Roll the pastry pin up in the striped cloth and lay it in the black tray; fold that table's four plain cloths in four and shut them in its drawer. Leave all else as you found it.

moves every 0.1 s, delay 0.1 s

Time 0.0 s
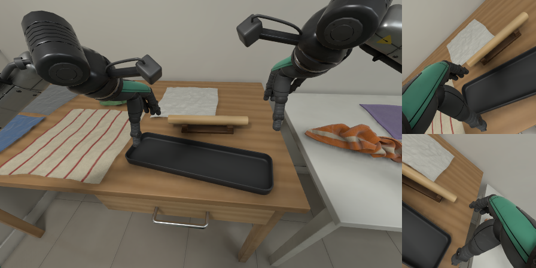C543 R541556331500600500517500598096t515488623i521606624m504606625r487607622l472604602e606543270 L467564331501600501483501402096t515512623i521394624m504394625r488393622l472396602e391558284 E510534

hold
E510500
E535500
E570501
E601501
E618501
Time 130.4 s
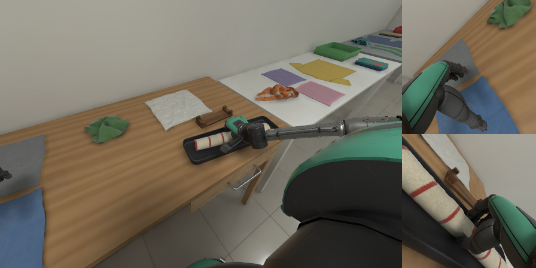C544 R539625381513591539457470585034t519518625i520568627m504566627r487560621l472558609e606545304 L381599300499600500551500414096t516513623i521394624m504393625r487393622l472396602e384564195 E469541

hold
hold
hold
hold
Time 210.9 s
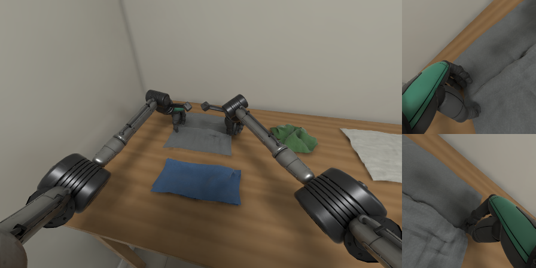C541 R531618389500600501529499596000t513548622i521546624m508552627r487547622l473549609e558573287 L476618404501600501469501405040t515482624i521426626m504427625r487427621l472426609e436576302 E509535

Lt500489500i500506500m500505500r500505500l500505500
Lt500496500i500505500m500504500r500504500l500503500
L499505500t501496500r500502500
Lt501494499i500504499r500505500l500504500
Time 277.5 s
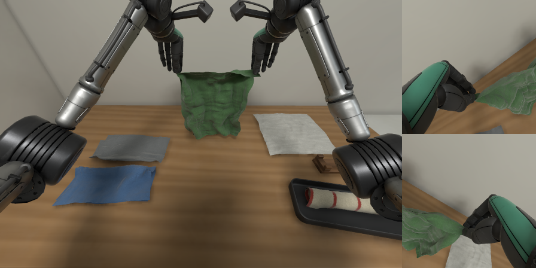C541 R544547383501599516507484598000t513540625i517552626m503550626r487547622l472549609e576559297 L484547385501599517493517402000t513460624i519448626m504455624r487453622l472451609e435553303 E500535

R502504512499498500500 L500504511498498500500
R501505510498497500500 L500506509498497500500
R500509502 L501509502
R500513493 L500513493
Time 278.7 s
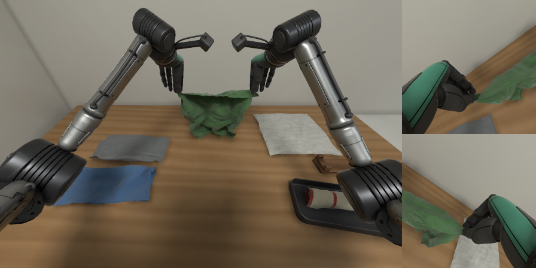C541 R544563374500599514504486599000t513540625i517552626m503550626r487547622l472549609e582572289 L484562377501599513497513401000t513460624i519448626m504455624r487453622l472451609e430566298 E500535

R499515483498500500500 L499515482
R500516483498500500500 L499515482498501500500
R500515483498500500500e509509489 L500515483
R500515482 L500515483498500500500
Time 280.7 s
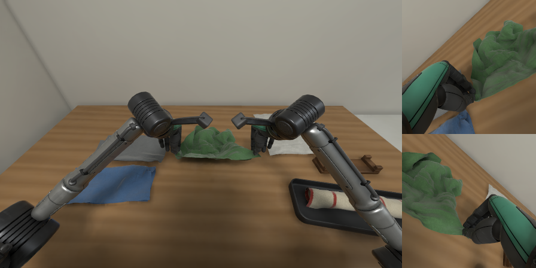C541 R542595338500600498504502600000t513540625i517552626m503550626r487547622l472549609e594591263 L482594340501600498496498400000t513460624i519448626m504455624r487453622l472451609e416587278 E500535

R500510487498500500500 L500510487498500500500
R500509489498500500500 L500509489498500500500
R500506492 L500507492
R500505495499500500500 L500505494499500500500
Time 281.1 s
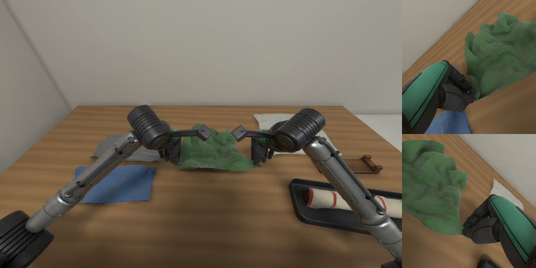C541 R542599332500600496504504600000t513540625i517552626m503550626r487547622l472549609e595593259 L482599335501600495496495400000t513460624i519448626m504455624r487453622l472451609e415589275 E500535

hold
hold
hold
hold
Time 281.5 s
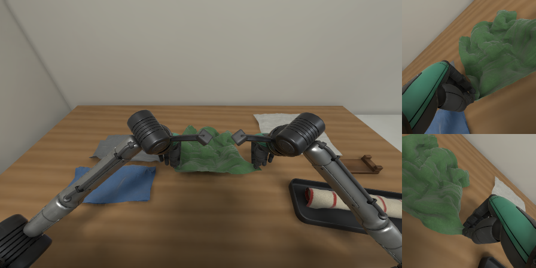C541 R542600332500600495504505600000t513540625i517552626m503550626r487547622l472549609e596593258 L482600334501600495497495400000t513460624i519448626m504455624r487453622l472451609e414589275 E500535

hold
hold
hold
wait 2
B495500500
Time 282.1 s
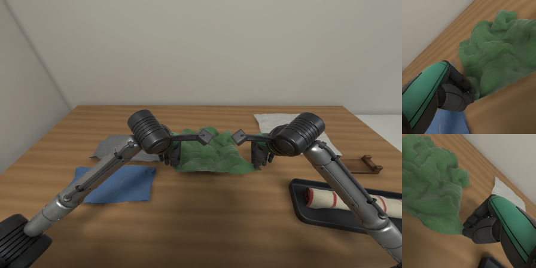C541 R542600332500600495504505600000t513540625i517552626m503550626r487547622l472549609e596593258 L482600334501600495497495400000t513460624i519448626m504455624r487453622l472451609e414589275 E500535

B481500500
B466500501
B458500501
B460500500
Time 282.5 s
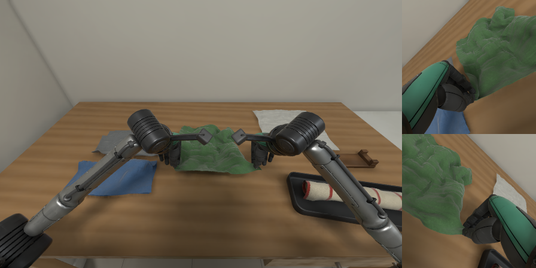C541 R542600331500600495504505600000t513540625i517552626m503550626r487547622l472549609e595593258 L482600334501600494497494400000t513460624i519448626m504455624r487453622l472451609e414589274 E500535

R500499498 B472500500
hold
hold
hold
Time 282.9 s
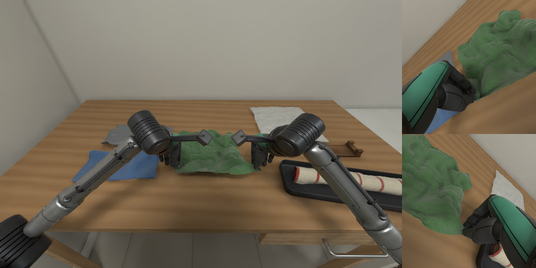C541 R542600332500600496504504600000t513540625i517552626m503550626r487547622l472549609e596593259 L482599334501600495497495400000t513460624i519448626m504455624r487453622l472451609e414589275 E500535

hold
hold
hold
hold
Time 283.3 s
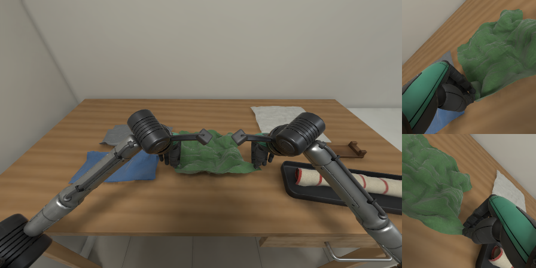C541 R542600332500600495504505600000t513540625i517552626m503550626r487547622l472549609e596593259 L482599334501600495497495400000t513460624i519448626m504455624r487453622l472451609e414589276 E500535

hold
hold
hold
hold
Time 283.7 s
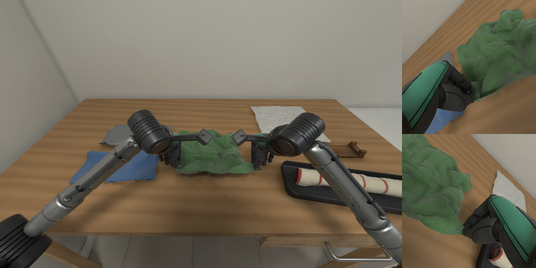C541 R542600331500600495504505600000t513540625i517552626m503550626r487547622l472549609e596593258 L482600334501600494497495400000t513460624i519448626m504455624r487453622l472451609e414589275 E500535

R500501498 L500501498
R500503498 L500503498
R500505497501500500500 L500505497501500500500
R500505495 L499505495
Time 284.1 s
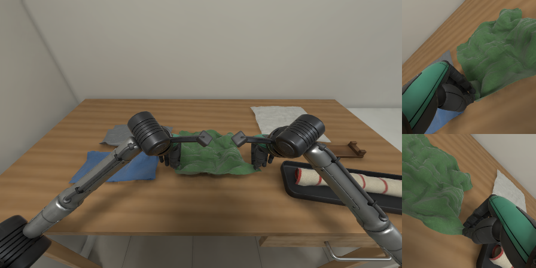C541 R542601331500600496504504600000t513540625i517552626m503550626r487547622l472549609e596593257 L482601333501600495496495400000t513460624i519448626m504455624r487453622l472451609e414590274 E500535

R499507493501500500500 L499507493501500500500
R499509492501500500500 L499509492502500500500
R500510491502500500500 L499510491
R500511491 L499511491502500500500
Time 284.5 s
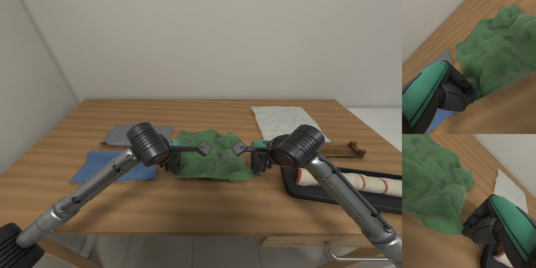C541 R542605328500600498504502600000t513540625i517552626m503550626r487547622l472549609e598594252 L482604330501600497496497400000t513460624i519448626m504455624r487453622l472451609e412591270 E500535

R499512491501500500500 L499512491502500501500
R499512491502500500500 L499512491
R500512491 L499512491501501500500
R500512491 L499512491
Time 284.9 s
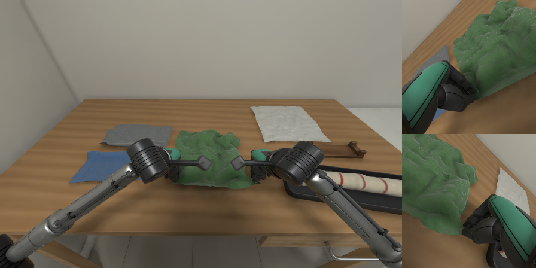C541 R542610324500600500504500600000t513540625i517552626m503550626r487547622l472549609e600595246 L481609326500600500496500400000t513460624i519448626m504455624r487453622l472451609e409592266 E500535

R500511492 L500511492
R500510493 L499510494
R500509495 L499509495
R500508496 L499508495
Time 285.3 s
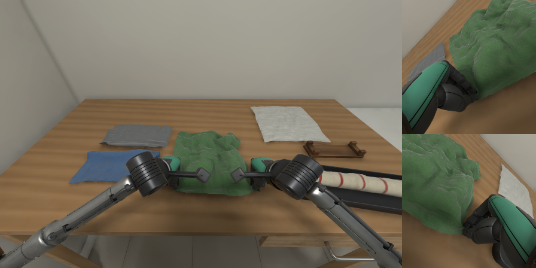C541 R542614321500600500504500600000t513540625i517552626m503550626r487547622l472549609e601595242 L481614324500600500496500400000t513460624i519448626m504455624r487453622l472451609e407593262 E500535

R500506497 L500506496
R500504497 L500504498
L500502499
hold
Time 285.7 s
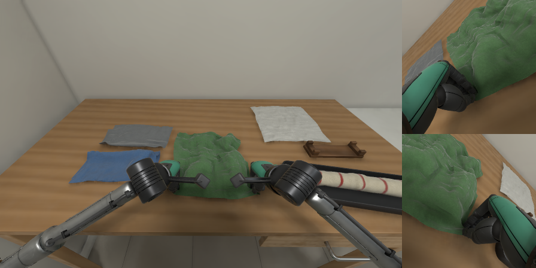C541 R542616320500600500504500600000t513540625i517552626m503550626r487547622l472549609e601595241 L481616323500600500496500400000t513460624i519448626m504455624r487453622l472451609e407594261 E500535

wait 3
R500499501 L500498501
R500497502 L500495503
R500494504500501500500 L500493505
R499491506 L500491506500501500500
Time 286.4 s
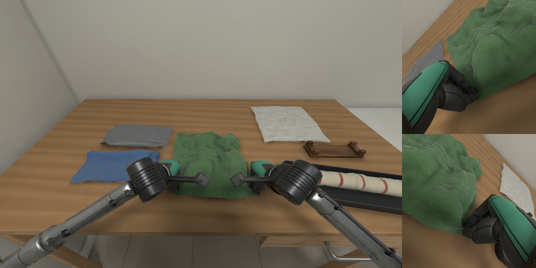C541 R542615321500600500504500600000t513540625i517552626m503550626r487547622l472549609e601595242 L481615323500600500496500400000t513460624i519448626m504455624r487453622l472451609e407593262 E500535

R499488507500501500500 L500488507
R500486508500501500500 L499486509500501500500
R500484510500502500500 L499485510500502500500
R499483510 L500483511
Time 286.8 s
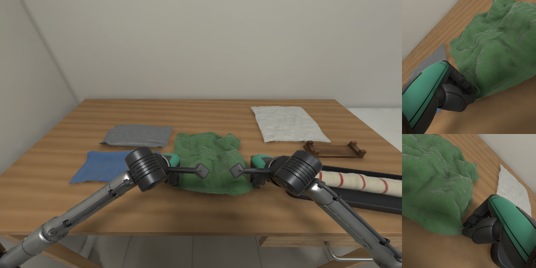C541 R542610324500600500506500600000t513540625i517552626m503550626r487547622l472549609e599595247 L481610327500600500494500400000t513460624i519448626m504455624r487453622l472451609e408592266 E500535

R499483511500501499500 L500483512500501500500
R499483512499501499500 L500484513500501500500
R500484513499501500500 L500485514499501500500
R499485513498501501500 L499485515
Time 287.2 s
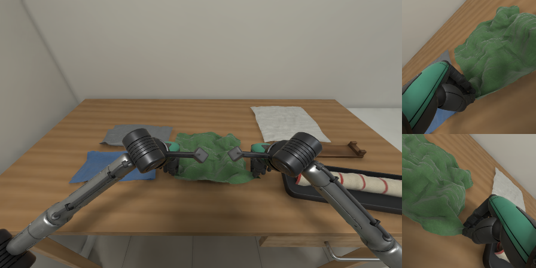C541 R541603329501600499508501600000t513540625i517552626m503550626r487547622l472549609e595595255 L481603332500600500492500400000t513460624i519448626m504455624r487453622l472451609e411590271 E500535

R500486514 L499486515498500500500
R499486514498500500500 L500486515
R500486514 L500486515498500500500e506490516
R499486514498500500500 L499487516
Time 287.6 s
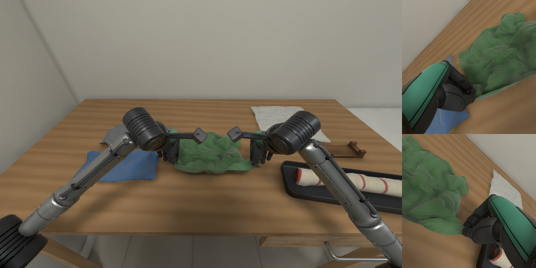C541 R541597334500600496508504600000t513540625i517552626m503550626r487547622l472549609e592593263 L481597338500600497492497400000t513460624i519448626m504455624r487453622l472451609e414587277 E500535

R499488515498500500500 L499488517498500500500
R499490517498500500500 L500490518497500500500
R499492517497500500500 L500491519497500501500
R500493518497500501500 L500493519498500501500
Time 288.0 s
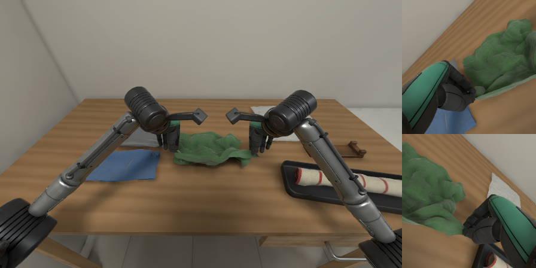C541 R541593341500600493508507599000t513540625i517552626m503550626r487547622l472549609e588590271 L481592345500600493492493401000t513460624i519448626m504455624r487453622l472451609e418583283 E500535

R499493518497500501500 L499493519498500500500
R499494518497500500500 L499494519497500500500
R499497518498500500500 L500497519497500500500
R500500518498500500500 L500501520498499500500
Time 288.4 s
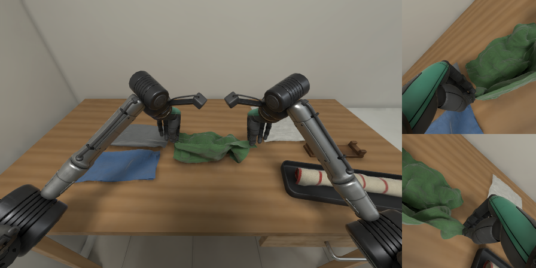C541 R541590348499599488508512599000t513540625i517552626m503550626r487547622l472549609e585587277 L481590353499599488492488401000t513460624i519448626m504455624r487453622l472451609e422580287 E500535

R499503518498500500500 L500504519498500500500
R499506517498500500500 L499506519498500500500
R499507517498500500500 L499507519498500500500
R499507518497500500500 L499507519498500500500
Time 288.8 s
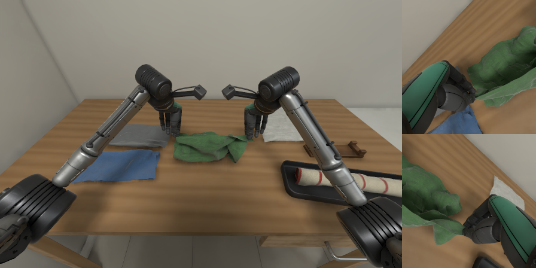C541 R540592356499599484508516598000t513540625i517552626m503550626r487547622l472549609e582584281 L481592361499599485492485402000t513460624i519448626m504455624r487453622l472451609e425577290 E500535

R499507518498500501500 L500507519498500500500
R500509516498500501500 L500509518498500500500
R500511515498500500500 L499510517498500501500
R499512514498500500500 L500512515498500501500
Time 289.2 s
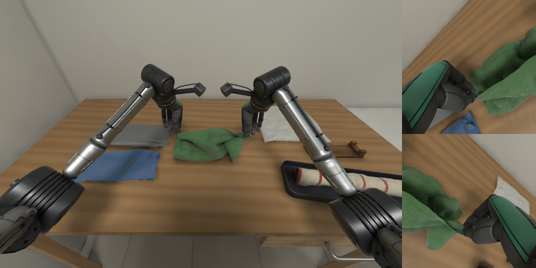C541 R540595363498598480508520598000t513540625i517553626m503550626r487547622l472549609e578582284 L480595369499598481492481402000t513460624i519448626m504455624r487453622l472451609e429575293 E500535

R499513514499500500500 L499513515
R499513514499500500500 L500514515499500500500
R500513514498500500500 L499514515498499500500
R500513514 L500513515
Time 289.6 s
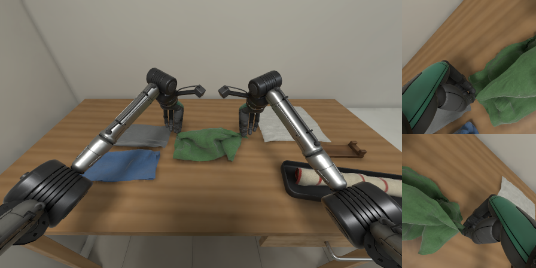C541 R540601369499597478508522597000t513540625i517553626m503550626r487547622l472549609e575580287 L480601375498598478492478403000t513460624i519448626m504455624r487453622l472451609e434573295 E500535

R499514513499500500500 L499513514499500500500
R499514513499500500500 L499514513499500500500
R500513512 L499513513499500500500
R499512510499500500500 L500512512
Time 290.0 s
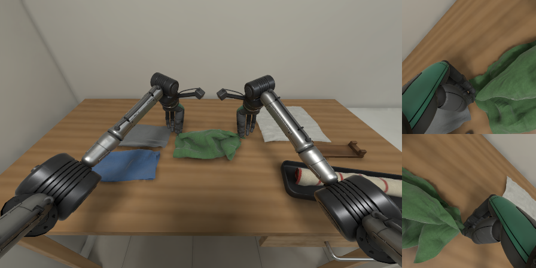C541 R540607375498597475508525597000t513540625i517553626m503550626r487547622l472549609e572579289 L480607381498597476492475403000t513460624i519448626m504455624r487453622l472451609e438570297 E500535

R500511508 L500510510
R500508507 L500508508500500500500
R500506506 L500506506
R499504504 L500505504
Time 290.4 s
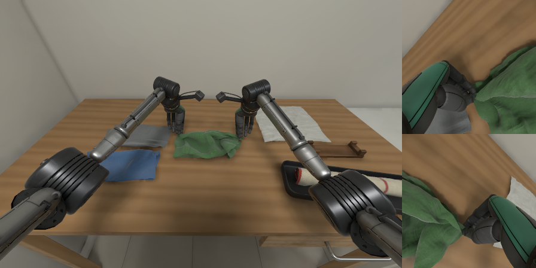C541 R540611378498597474508526596000t513540625i517553626m503550626r487547622l472549609e570577290 L480611385498597475492474404000t513460624i519448626m504455624r487453622l472451609e442568298 E500535

hold
hold
hold
hold
R501502501 L500501501m501504498
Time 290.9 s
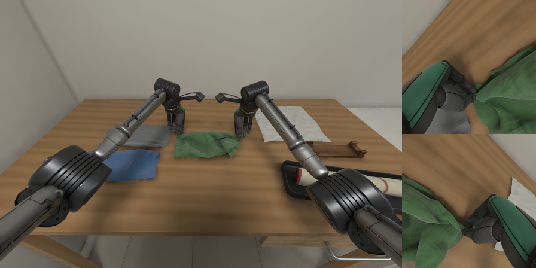C541 R539612379498597475508525596000t513540625i517553626m503550626r487547622l472549609e569577290 L480612386498597475492475404000t513460624i519448626m504455624r487453622l472451609e442568298 E500535

R501503503t504517493i503490496m501497497r500504500l499504500 L500502503t504486494i501510496m500499499r500495500l499496500
R500503504t503501498i503501499m501507499r500512500l499510500 L500503504t503500499i502497499m499489501r500489500l499491501
R500502504t502490500i503513501m500513500r500515500l500516500 L500503504t502511501i502486501m500481503r500486501l499484501
R500502503t501488500i502514500m500515500r501510499l500512500 L500502503t501514501i501487499m500486501r501491499l500488500
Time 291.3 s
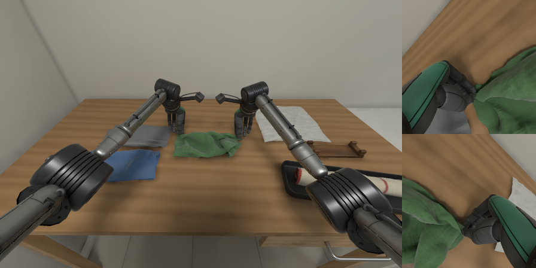C541 R540613380498597474508526596000t515540624i520554626m504553625r487554622l471556609e569577291 L480613387498597475492475404000t514459623i521446626m503449625r487446621l471445610e444567299 E500535

R500500503i501510499m500509500r500508500l500507500 L501500503i500490500m501490500r500491500l501494499
R500499503i501502499m500503500l501504500 L500499503t500504500i500498499l501496499
R500499503t500499500i500499500r500503500 L500499503
R500500503 L500500503i500501500r500499500
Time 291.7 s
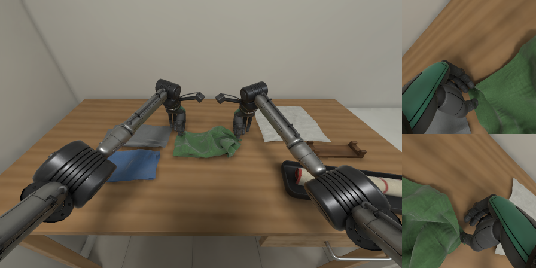C541 R540614382498597475508525596022t515529624i521565625m504565625r487565622l472566609e568576292 L480614389498597475492475404021t515472624i521435625m504435625r487435622l472435609e445565300 E500535

R500500503 L500499503l500499500
L500499502
R500499501
hold
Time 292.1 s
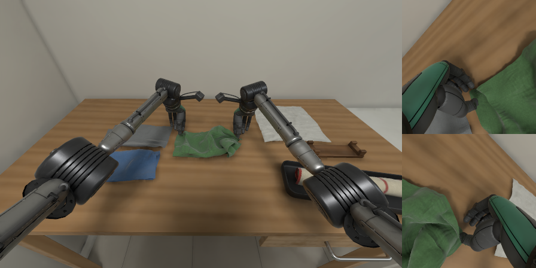C541 R540614383498597474508526596021t515529624i521565626m504565626r488565621l473567609e567575292 L480614390498597475492475404021t515471624i521435625m504435626r487435622l472433609e446564300 E500535

L500500500
hold
hold
R500498501 L500498501
R500496503 L500496503
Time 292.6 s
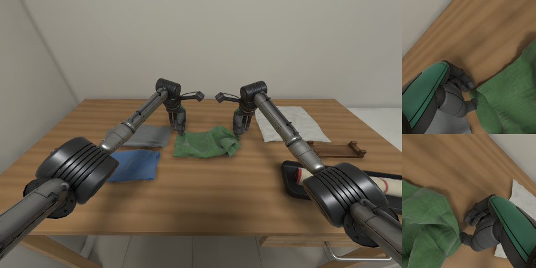C541 R540614383498597475508525596021t515529624i521565626m504565626r488565621l473567609e567575293 L480614390498597475492475404021t515471624i521435625m504435626r487435622l472433609e447564300 E500535

R500493505 L501492505
R501490505 L501489506
R501486505 L500486505
R500483505 L500483505
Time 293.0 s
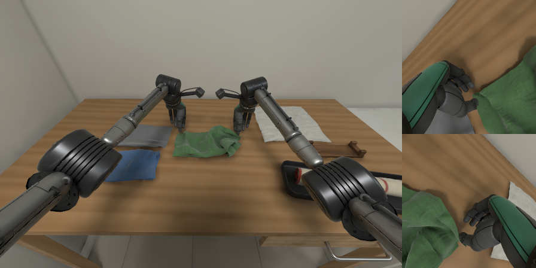C541 R540610385498597475508525596021t515529624i521565626m504565626r488565621l473567609e566571294 L481610392498597475492475404021t515471624i521435625m504435626r487435622l472433609e449559301 E500535

R500481504 L500482504
R500481502 L500481502
R501486494501500500500 L499486494502500500500
R501491486504500500500 L497491486504500500500
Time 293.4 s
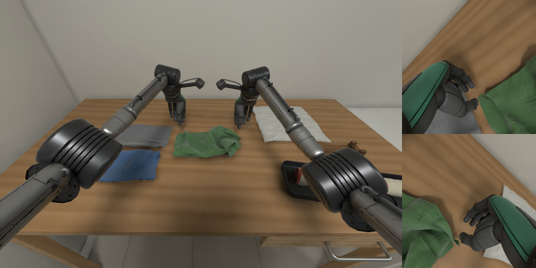C541 R540602385498597475507525597021t515529624i521565626m504565626r488565621l473567609e566569295 L481602393498597476492476403021t515471624i521435625m504435626r487435622l472433609e448557302 E500535

R501495480505501500500e520520486 L494496479505500500500
R500495479505500500500 L495496477505500500500e468526487
R501496478505500500500 L495496476504500500500
R501496478505500500500 L496496477504500499500
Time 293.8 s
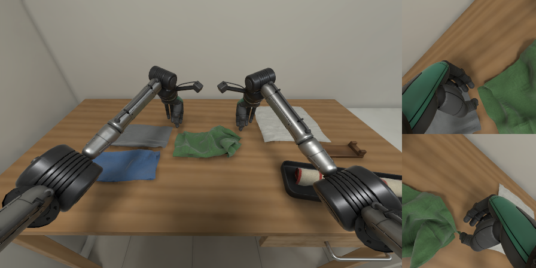C541 R540601378499599483508517598021t515529624i521565626m504565626r488565621l473567609e574577289 L479601384498599484492483402021t515471624i521435625m504435626r487435622l472433609e435569297 E500535

R501496478505500500500 L495496477504500499500
R500496479505500500500 L495496477505500499500
R501496479504500499500 L495496477505500500500
R501496479504500499500 L496496478504500500500
